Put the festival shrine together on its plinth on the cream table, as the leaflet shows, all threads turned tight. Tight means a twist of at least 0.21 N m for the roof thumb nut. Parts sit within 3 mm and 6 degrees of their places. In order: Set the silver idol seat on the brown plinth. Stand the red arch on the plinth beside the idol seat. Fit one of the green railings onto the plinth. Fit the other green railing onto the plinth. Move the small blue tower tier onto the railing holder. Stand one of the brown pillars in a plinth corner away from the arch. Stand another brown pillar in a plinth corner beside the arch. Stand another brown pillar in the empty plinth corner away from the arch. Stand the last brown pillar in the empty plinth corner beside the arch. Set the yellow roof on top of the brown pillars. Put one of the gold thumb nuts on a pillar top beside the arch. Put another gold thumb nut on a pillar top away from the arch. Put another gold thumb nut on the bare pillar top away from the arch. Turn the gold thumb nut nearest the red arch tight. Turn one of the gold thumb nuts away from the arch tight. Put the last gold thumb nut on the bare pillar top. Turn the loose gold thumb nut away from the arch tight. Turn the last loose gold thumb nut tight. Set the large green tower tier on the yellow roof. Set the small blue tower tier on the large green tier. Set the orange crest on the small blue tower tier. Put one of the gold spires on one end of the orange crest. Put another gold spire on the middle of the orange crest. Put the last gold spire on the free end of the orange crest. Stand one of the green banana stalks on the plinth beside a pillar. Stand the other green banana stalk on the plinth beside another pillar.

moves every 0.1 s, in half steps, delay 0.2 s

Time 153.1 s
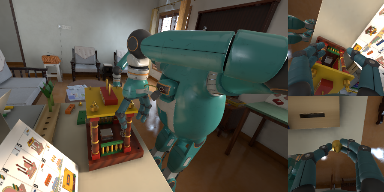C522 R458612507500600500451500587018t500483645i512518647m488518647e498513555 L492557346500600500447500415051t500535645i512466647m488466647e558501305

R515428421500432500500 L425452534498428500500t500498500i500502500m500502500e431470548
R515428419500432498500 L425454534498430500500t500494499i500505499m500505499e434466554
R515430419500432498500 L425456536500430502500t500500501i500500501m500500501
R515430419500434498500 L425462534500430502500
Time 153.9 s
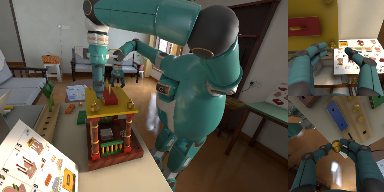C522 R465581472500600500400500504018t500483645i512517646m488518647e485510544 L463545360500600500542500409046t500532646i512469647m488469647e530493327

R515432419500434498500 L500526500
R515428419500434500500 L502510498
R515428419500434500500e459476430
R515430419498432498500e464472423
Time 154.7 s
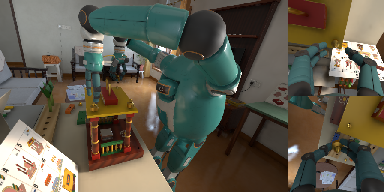C522 R471553440500600501438501421018t500483645i512517646m488518647e468502513 L462549360499600499547500412046t500532646i512469647m488469647e529495327

R508518461498464500500
R502528486500486500500 L500500502
R500520498500496500500
R500508500
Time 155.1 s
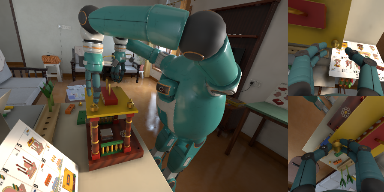C522 R473555430500600501463501407018t500483645i512517646m488518647e464504504 L462549360499600499547500412046t500532646i512469647m488469647e529495327

hold
hold
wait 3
R494504499498500502500 L500516500t500495500i500506500m500505500
R490508496496498501500 L500530500
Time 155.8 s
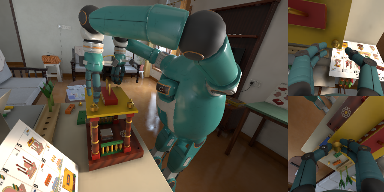C522 R473556430500600500463500407018t500483645i512517646m488518647e464504504 L462549361499600499547500412046t500532646i512469647m488469647e529495327

R492510497496498501500 L500538498500500498500t500494500i500506500m500505500
R496510499 L500534498t500494500i500506500m500506500
R498510500 L500532500t500494500i500506500m500505500
R500512500 L500528500t500494500i500506500m500506500
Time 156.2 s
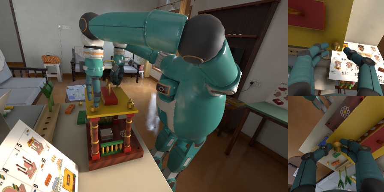C522 R471558430499600498464498407018t500483645i512517646m488518647e464506505 L462556360500600500547500412034t500526646i512475647m488474647e528498326

R500514500 L500516502t500494500i500506500m500506500
R500514500500504500500e500500500 L500504500t500494500i500506500m500506500
R500510500500518500500e502494500 L500500500t500497500i500506500m500506500
R502502500500536500500 Lt500495498i500504498m500504498
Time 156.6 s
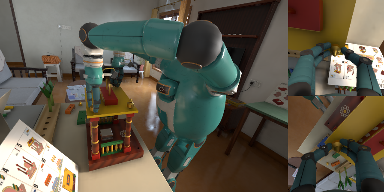C522 R471561430500600498463498407018t500483645i512517646m488518647e463507505 L462560361500600500547500412022t500520646i512481647m488480647e528499326

R502502498500568500500 Lt500486494i500511495m500510496
R500502498500598500500 L500502500500502500500t500477489i500517492m500516493
R500502498500614500500e505480497 L500500500500516500500t500476488i500518492m500518493
R500502498500618500500 L500500500500536500500i500518493
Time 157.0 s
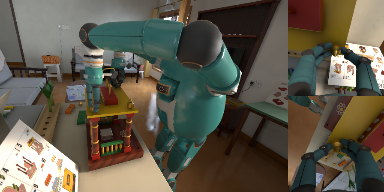C522 R472561430499600498432498427018t500483645i512517646m488518647e464505505 L462560361500600500547500411019t500519646i512483647m488482646e528499326

R500502498500616500500 L498498500500570500500t500477489
R501502496500616500500 L498498500500600500500
R500502498500616500500e506480491 L498500500500614500500
R500502498500616500500 L498500502500618500500
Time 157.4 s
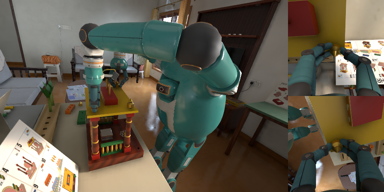C522 R472561429498600500401498515018t500483645i512517646m488518647e465501503 L462560360500600500500500400018t500518645i512483646m488482646e527502325

R498502498500614500500 L498500502500618500500
R498502498500616500500e505482493 L498500502500620500500
R498502500500616500500 L500500502500618500500e498508500
R498502500500616500500 L499500504500616500500
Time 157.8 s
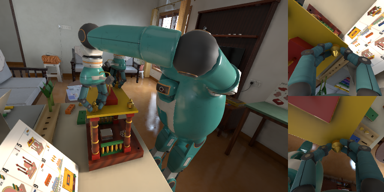C522 R471561429499600502438498578018t500483645i512517646m488518647e466497501 L461560360500600500431500428018t500518645i512483646m488482646e526505324

R498502500500616500500 L499500504500616500500
R496502499500616500500 L500500502500618500500
R496502501500616502500e508482501 L502500502500618500500
R498502502500616502500 L502500502502618500500
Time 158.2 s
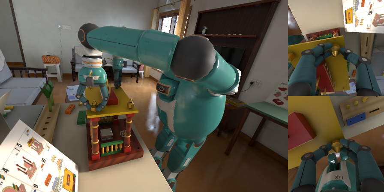C522 R471561429501600502518497598018t500483645i512517646m488518647e467494501 L461560361500600500400500506018t500518645i512483646m488482646e526507324

R500502502500616500500 L502500502502618500500e500506498
R498502502500616500500 L502500502500616502500
R497502504500618500500 L502500502500618502500
R499502504500616500500e512480502 L502500500500618500500
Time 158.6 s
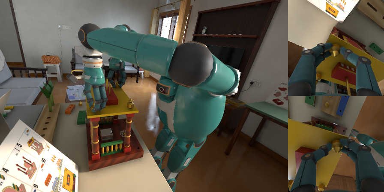C522 R471561429503600501586497550018t500483645i512517646m488518647e469490502 L462560361500600500441500581018t500517645i512483646m488482646e525509324

R500502502500616500500 L502500500500618500500
R502502502500616500500 L502500498500616500500
R502502502500616500500e514478502 L500500498500618500500
R502502502500608500500 L500500498500618500500
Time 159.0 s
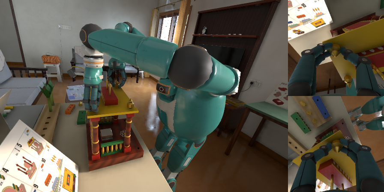C522 R471561429503600499590497457018t500483645i512517646m488518647e472486503 L462560361500600499533501594018t500518645i512483646m488482646e525512323

R502502502500568500500 L502500498500618500500
L502500498500618498500
R500502500500504500500 L500500498500616498500
L498500498500608500500
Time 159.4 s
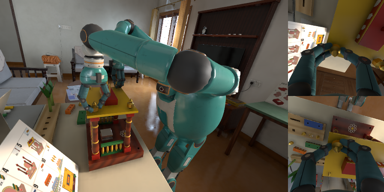C522 R471561430502600498558497418018t500483645i512517646m488518647e474483503 L462560361499600499589501545018t500517645i512483646m488482646e525514323

L500500498500570500500
L500500500500526500500
hold
hold
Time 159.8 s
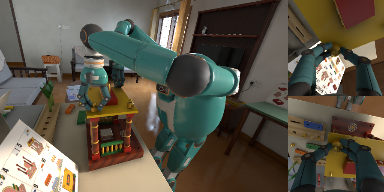C522 R471561430502600498557497418018t500483645i512517646m488518647e474483503 L462560361499600500599500484018t500517645i512483646m488482646e525515323

R500502500502496500500t500512496i500491497m500489496 Lt500488496i500509497m500509497
R500500500504492503500t500500499i500499500m500499500 L500500500500492498500t500499500i500501500m500501500
R500500500504474503500t500498500i500501500m500501500 L500498500500474498500t500501500i500499500m500499500
R500498498504450503500t500498500i500502500m500503500 L500498500500452500500t500502500i500497500m500497500e502488500
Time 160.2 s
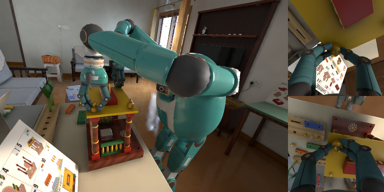C522 R471561430501600499561499421020t500481645i512518647m488519647e474482502 L462560361500600500599500489020t500519646i512482647m488481647e525515323

R498498498502422500500t500497500i500504500m500504500 L500500500500422500500t500503500i500496500m500497500
R498500498500400500500t500496500i500504500m500505500e491514503 L500500502500398500500t500503500m500497500
R498500500500388500500t500496500m500503500 L500500502500386500500i500497500
R500500498500384500500 L500500502500384500500
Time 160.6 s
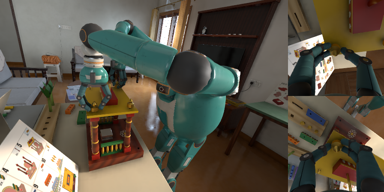C522 R471561429500600500592500460027t500478645i512522647m488522647e472485502 L462560361500600500592500539026t500522646i512479647m488478647e525513323

R500500498500386500500 L498500502500384500500t500502500
R500500498500386500500e490520500 L498500500500382500500
R500500498500384498500 L498500500500382500500
R500500498500384500500e492516501 L498500500500382500500
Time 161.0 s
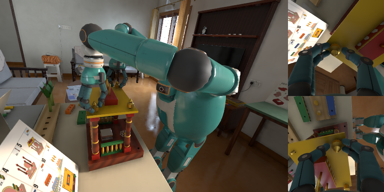C522 R471561429500600500591500543031t500475645i512523647m488524647e470489502 L462560361500600500531500595030t500524646i512477647m488477647e525512323

R502502498500386500500 L498502500500384500500e499486504
R502500498500386500500 L498500500500384500500
R502498500500386500500 L498498500500384500500
R502502500500384500500 L498502498500382498500
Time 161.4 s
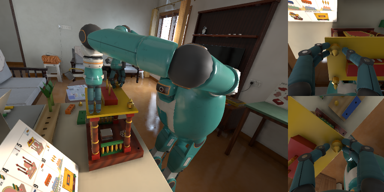C522 R471561429500600500528500596031t500475645i512523647m488524647e468493503 L461560361499600500448500585030t500524646i512477647m488477647e526509324

R502502500500384500500e494516501 L498500498500382500500
R502500500500386498500 L500500498500384500500
R502498500500386500500 L500500498500384500500
R502502502500384500500e494516501 L500502498500382500500
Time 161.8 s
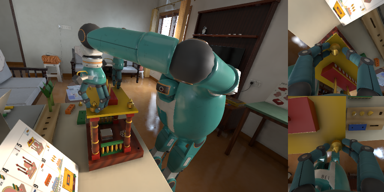C522 R471561429500600500446500584031t500475645i512523647m488524647e466497503 L461560361500600500401500516030t500524646i512477647m488477647e526507324

R500502502500386500500 L500500498500384500500
R500500502500386500500 L500500498500384498500e503482505
R502500502500388500500 L500498500500384500500
R500500502500388500500 L502498500500384500500
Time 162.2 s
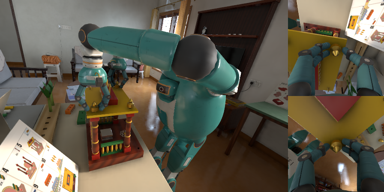C522 R471561429500600500401500514031t500475645i512523647m488524647e465501504 L461560361500600500425500434030t500524646i512477647m488477647e527505324

R500502502502384500500e494516499 L504502499500384500500
R498500500500386500500 L502500498500386500500
R500500502500386498500 L502500500500384500500
R498500502500394498500e496514499 L502500500500390500500
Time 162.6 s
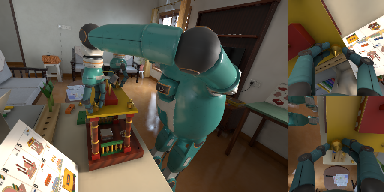C522 R471561429500600500424500435031t500475645i512523647m488524647e464505504 L462560360499600500500500400030t500524646i512477647m488477647e528501325

R498500500500432500500 L500500500500430500500
hold
R500500500500496500500
hold
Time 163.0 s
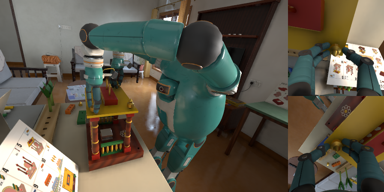C522 R471561430501600500465500406031t500475645i512523647m488524647e463507504 L462560360500600499550500414030t500524646i512477647m488477647e528500325

L500500500500500500500
hold
Rt500504500i500495500m500495500 Lt500495500i500505500m500504500
R502500500t500505500i500494500m500494500 Lm500505500
Lt500495500i500506500m500505500
Rt500505500i500494500m500494500 Lt500495500i500506500m500505500
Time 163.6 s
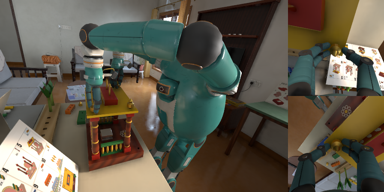C522 R471561430501600500465500406024t500479645i512520647m488520647e463507504 L462560360500600499550500414023t500520646i512480647m488480647e528500325

Rt500505500i500499499m500499499 Lt500499499i500502499m500501499
Rt500505498i500495498m500495498 Lt500490496i500507497m500507497
Rt500513494i500488495m500488495 Lt500482492i500514494m500514495
Rt500520490i500481493m500481493 Lt500476489i500518493m500518493
Rt500522490i500481493m500481493
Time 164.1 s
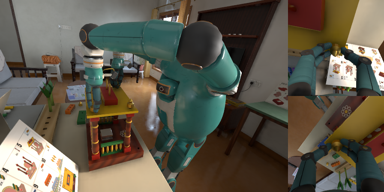C522 R471561430501600500465500406019t500482645i512518646m488518646e463507504 L462560360500600499550500414019t500518645i512483646m488482646e528500325

hold
Lm500518493
hold
R502498500500502500500 L502498502500502500500
R502498500500516500500 L500498500500516500500
R500498500500538500500 L500498500500536500500
R500500500502572500500 L500498500500568500500
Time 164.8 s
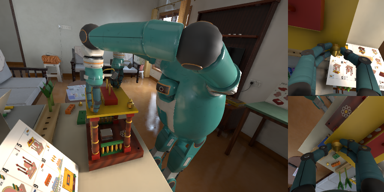C522 R472561430501600500457500410018t500482645i512517646m488517646e463507504 L462560360499600500543500410018t500517645i512483646m488482646e528500325

R502500500502600500500e504482499 L500498500500596500500
R502500498500614500500 L498498502500608500500
R502500498500618500500 L498500502500610500500
R502500498500616500500e506480499 L498498502500610500500e496506501
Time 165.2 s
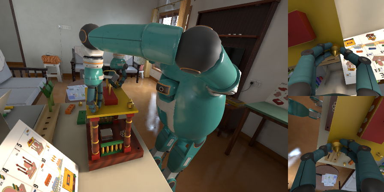C522 R472561429500600500413500451018t500482645i512517646m488517646e464504504 L462560360499600500486500401018t500517645i512483646m488482646e527503324

R500500498500616500500 L500498502500610500500
R500500498500616500500 L500500502500610500500
R500500498500616500500 L499500504500610500500
R500500498500616500500e509478497 L499498504500608500500
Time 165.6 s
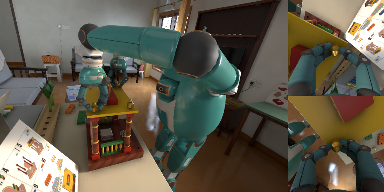C522 R472561429501600500411500545018t500482645i512517646m488517646e465500503 L461560361500600500413500451018t500517645i512483646m488482646e527505324

R498500500500618502500 L500500502500610500500
R498500500500616502500 L502500502500610500500
R500500500500618500500 L502500502500610500500
R498500500500618500500e509478497 L502500502500610500500
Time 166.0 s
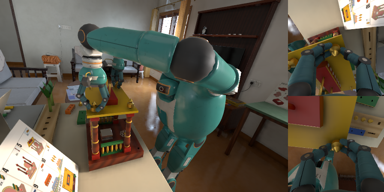C522 R471561429500600500466500594018t500482645i512517646m488517646e467496503 L461560361500600500402500520018t500517645i512483646m488482646e526508324

R498500500500616500500 L502500502500610502500
R500500500500616500500 L502500502500608500500
R500500502500616500500e511478498 L502500500500610500500
R498500502500616500500 L502500500500610500500
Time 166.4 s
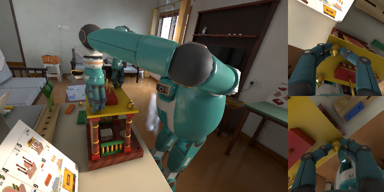C522 R471561429500600500549500587018t500482645i512517646m488517646e468493503 L462560361500600499447500585018t500517645i512483646m488482646e525510324

R500500502500616502500 L502500500500610500500e500502498
R500500502500616502500 L502500500502610500500
R500500502500618500500 L502500500502610500500
R500500502500616500500e513476494 L502500498500608500500
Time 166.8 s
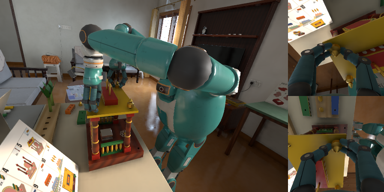C522 R471561429500600500598500519018t500482645i512517646m488517646e470488502 L462560362500600500526500597018t500517645i512483646m488482646e525511323

R502500502500616500500 L502500498500610500500
R502500502500616500500 L502500498500608500500
R502500502500608500500 L500500498500608500500
R500500502500570500500 L500500498500610500500
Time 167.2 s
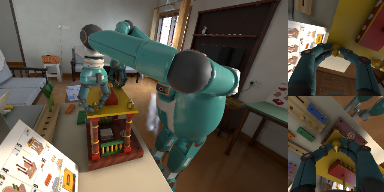C522 R471561430501600500572500430018t500482645i512517646m488517646e473484502 L462560361500600500592500540018t500517645i512483646m488482646e525514323

L500500498500604500500
R500500500 L500500500500566500500
L500500500500524500500
hold
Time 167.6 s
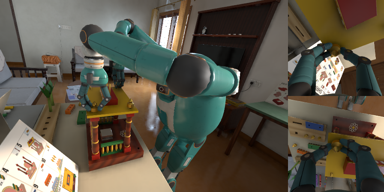C522 R471561430501600500556499417018t500482645i512517646m488517646e474482501 L462561361500600500598500481018t500517645i512483646m488482646e525515322

hold
Rt500517493i500486495m500487495 L500500500500498500500t500484493i500513495m500513495
R500500500500494500500t500506498i500495499m500495499 L500498500500492500500t500494498i500505499m500505499
R500500500500474500500t500499500i500501500m500501500 L500498502500474500500t500501500i500499500m500499500
R500498500500452500500t500498500i500502500m500502500 L500498502500452500500t500502500i500498500m500498500
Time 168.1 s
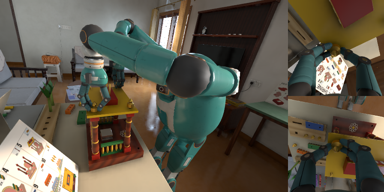C522 R471561430501600500556499417018t500482645i512517646m488517646e474482501 L462561361499600500598501482018t500518645i512483646m488482646e525515322

R498500500500422500500t500497500i500503500m500503500e494508501 L500498502500422498500t500503500i500497500m500497500e502488502
R498500500500398500500t500497500i500504500m500504500 L500500502500398500500t500503500i500496500m500497500
R500500498500388500500 L500500502500386500500
R500500498500386500500 L500500502500382500500
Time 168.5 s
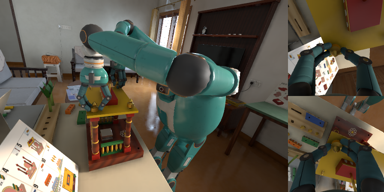C522 R471561429501600500591499459025t500478645i512521647m488521647e472485502 L462560361500600500593500536025t500521645i512480647m488478647e525513323

R498500498500386500500t500499500 L498500500500382500500t500501500
R500500498500386500500t500499500m500501500e492516501 L498500500500384500500t500501500i500499500
R502500498500384500500t500499500i500501500 L498500500500382500500t500502500
R502500498500384500500t500499500 L498498502500382500500
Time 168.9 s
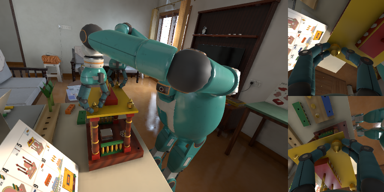C522 R471561429501600500595499531029t500477645i512523647m488523647e469490502 L462560361500600500543500590028t500523645i512478647m488477647e525512323

R500502498500384500500e491516503 L498502500500382500500m500499500
R500500498500384500500 L498500500500382500500e502486500
R502498500500386500500 L500500498500384500500
R504498501500386500500 L498498498500384500500
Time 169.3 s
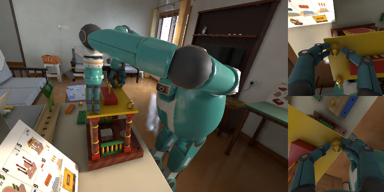C522 R471561429500600500528500596031t500476645i512524647m488523647e468493502 L461561361500600500448500586031t500524645i512477647m488477647e525510324

R502500500500384498500 L498500498500382500500
R502502500500386498500e494516501 L498500500500384500500
R500502500500386500500 L500500498500384500500
R502500502500386500500 L500500498500384500500
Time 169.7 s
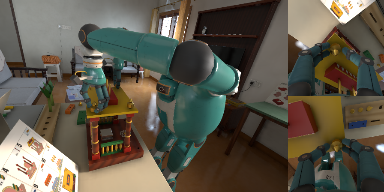C522 R471561429501600500455500589031t500476645i512524647m488523647e466498503 L461560361500600500404500526031t500525645i512477647m488476647e526508324

R502500502500384500500e493516503 L502500498500384500500
R500500502500384500500 L500500498500382500500e504482503
R500500502500384500500 L500500498500382500500
R500498500500384498500 L502496498500382500500
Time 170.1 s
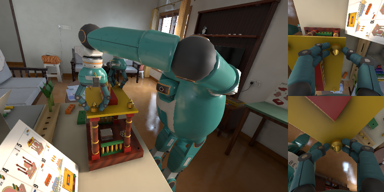C522 R472561429500600500403500525031t500476645i512524647m488523647e465501503 L461560361500600500417500444031t500525645i512477647m488476647e526505324

R500502502500384498500 L502502498500382498500
R498500502500386500500e496514501 L502500500500384500500
R498500502500386500500 L502500500500384500500
R500498500500392500500 L502500500500390500500
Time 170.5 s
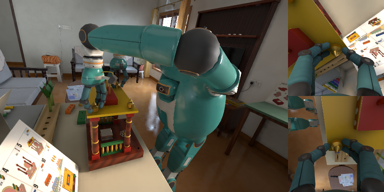C522 R472561430501600500417501444031t500476645i512524647m488523647e463505504 L462560360500600500489500401031t500525645i512477647m488476647e527502325

R500500500500432500500 L500500500500430500500
R500500500500474500500 L500500500500474500500
R500500500
hold
